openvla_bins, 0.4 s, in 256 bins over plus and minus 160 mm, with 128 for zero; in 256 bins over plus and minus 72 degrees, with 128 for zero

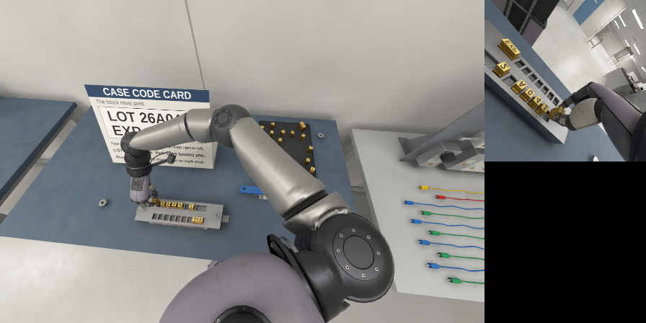R -291 128 580, 0 52 85, -13 85 -52, 3, tips 12 28 105, 13 49 106, 5 37 55, -8 35 49. Base. Head -25 59. Camera 640, 0 -51 -86

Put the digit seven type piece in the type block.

128 133 136 128 128 128 2 128 128 128 128 128 128 128 128 128 128 128 128 128 128 128 128 128
